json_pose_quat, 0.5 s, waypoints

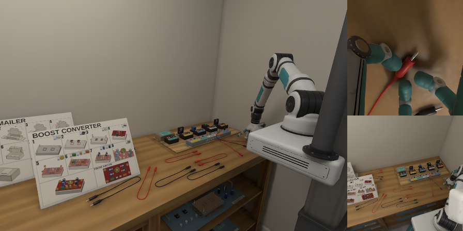R 471 -407 10, 0 -2 -100, -38 93 -2, 24, tips 0 -20 133, 111 -36 131, 12 16 133, -12 16 133, -111 -36 131. Base. Camera -198 864 570, 76 -59 -28, -60 -80 4
{"arm": {"position": [0.471, -0.407, 0.010], "rotation": [0.001, -0.193, 0.981, -0.009], "gripper": 0.024, "thumb": [0.000, -0.020, 0.133], "index": [0.111, -0.036, 0.131], "middle": [0.012, 0.016, 0.133], "ring": [-0.012, 0.016, 0.133], "little": [-0.111, -0.036, 0.131]}, "base": [0.000, 0.000, 0.000]}

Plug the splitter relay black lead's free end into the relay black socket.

{"arm": {"position": [0.470, -0.407, 0.039], "gripper": 0.025, "index": [0.113, -0.036, 0.129], "middle": [0.012, 0.017, 0.133], "little": [-0.113, -0.037, 0.129]}}
